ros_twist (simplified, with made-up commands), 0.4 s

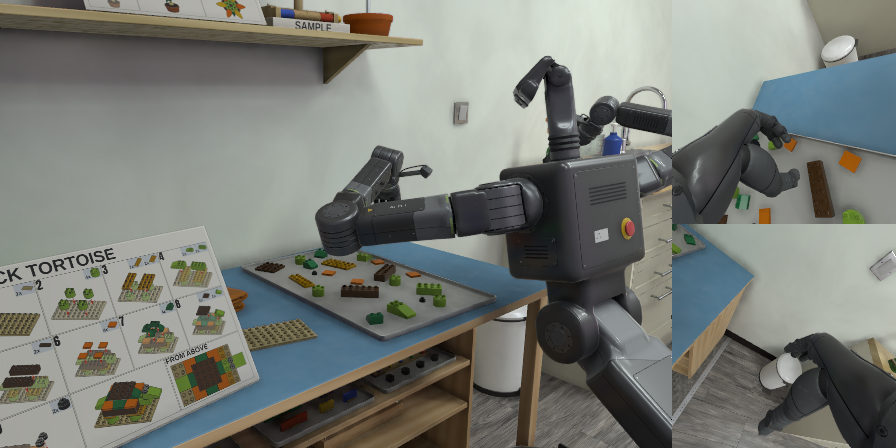R 321 -388 1002, 0 0 -100, 100 0 0, 96, tips 15 -12 123, 21 106 124, 4 106 125, -13 107 122, -28 104 102. L 506 119 881, 0 0 -100, -72 69 0, 39, tips 15 -20 124, 24 -73 125, 6 -74 125, -10 -40 66, -22 -39 59. Base. Camera -657 1149 1254, 79 -57 -23, -58 -81 0

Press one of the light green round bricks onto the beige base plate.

right_twist: {linear: {x: -0.001, y: 0.001, z: 0.001}, angular: {x: 0.00, y: 0.00, z: 0.00}}
right_gripper: {position: 0.096}
right_thumb: {thumb_x: 0.000, thumb_y: 0.000, thumb_z: 0.000}
right_index: {index_x: 0.000, index_y: 0.000, index_z: 0.000}
right_middle: {middle_x: 0.000, middle_y: 0.000, middle_z: 0.000}
right_ring: {ring_x: 0.000, ring_y: 0.000, ring_z: 0.000}
right_little: {little_x: 0.000, little_y: 0.000, little_z: 0.000}
left_twist: {linear: {x: -0.108, y: 0.090, z: -0.116}, angular: {x: -0.01, y: 0.01, z: -0.64}}
left_gripper: {position: 0.044}
left_thumb: {thumb_x: 0.000, thumb_y: 0.000, thumb_z: 0.000}
left_index: {index_x: 0.000, index_y: 0.000, index_z: 0.000}
left_middle: {middle_x: 0.000, middle_y: 0.000, middle_z: 0.000}
left_ring: {ring_x: 0.000, ring_y: 0.000, ring_z: 0.000}
left_little: {little_x: 0.000, little_y: 0.000, little_z: 0.000}
cmd_vel: {linear: {x: 0.000, y: 0.000}, angular: {z: 0.000}}
